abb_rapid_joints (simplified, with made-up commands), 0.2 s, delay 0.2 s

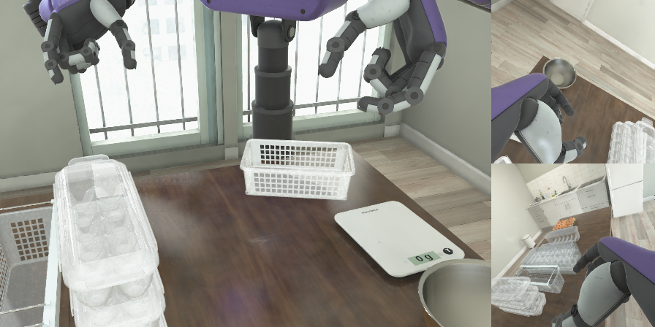R joints 69 27 -68 125 20 -89 137, 765 18 303, 42 70 -58, 81 -57 -10, 86, tips 26 5 218, 27 158 220, 11 76 130, -17 71 116, -38 69 105. L joints 28 72 -3 128 60 -93 147, 711 580 344, 68 -45 -58, -8 -83 55, 35, tips 27 -38 210, 27 -123 204, 11 -76 130, -17 -70 116, -37 -68 104. Torso joints 418. Camera 1415 884 590, -73 -52 -45, -58 82 -1
T_ROB_R: MoveAbsJ [69.0,27.1,-67.8,124.5,20.3,-89.4,137.2], v10, fine, tool0;
T_ROB_R: g_MoveTo 86.3;
T_ROB_R: Set_thumb [26.3,4.7,218.2];
T_ROB_R: Set_index [26.6,158.3,219.6];
T_ROB_R: Set_middle [10.7,76.1,130.0];
T_ROB_R: Set_ring [-17.0,70.9,115.8];
T_ROB_R: Set_little [-37.5,68.6,104.5];
T_ROB_L: MoveAbsJ [27.7,72.4,-2.7,128.3,59.7,-93.0,146.5], v10, fine, tool0;
T_ROB_L: g_MoveTo 35.1;
T_ROB_L: Set_thumb [26.9,-38.3,209.7];
T_ROB_L: Set_index [27.4,-122.7,203.8];
T_ROB_L: Set_middle [11.1,-76.4,130.2];
T_ROB_L: Set_ring [-17.2,-69.8,115.8];
T_ROB_L: Set_little [-37.0,-68.3,104.3];
Set_torso [418.1];

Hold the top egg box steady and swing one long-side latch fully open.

T_ROB_R: MoveAbsJ [68.7,24.6,-68.7,120.5,17.2,-86.9,136.7], v150, fine, tool0;
T_ROB_R: g_MoveTo 85.9;
T_ROB_R: Set_thumb [26.3,5.2,218.3];
T_ROB_R: Set_index [26.6,158.6,219.6];
T_ROB_R: Set_middle [10.8,76.0,130.1];
T_ROB_R: Set_ring [-17.0,70.9,116.0];
T_ROB_R: Set_little [-37.2,68.7,104.5];
T_ROB_L: MoveAbsJ [41.7,63.8,-13.4,123.7,58.4,-100.2,150.4], v300, fine, tool0;
T_ROB_L: g_MoveTo 31.7;
T_ROB_L: Set_thumb [27.3,-40.5,205.6];
T_ROB_L: Set_index [27.3,-122.7,204.7];
T_ROB_L: Set_middle [10.0,-76.4,130.1];
T_ROB_L: Set_ring [-17.2,-70.8,115.8];
T_ROB_L: Set_little [-36.5,-68.2,104.0];
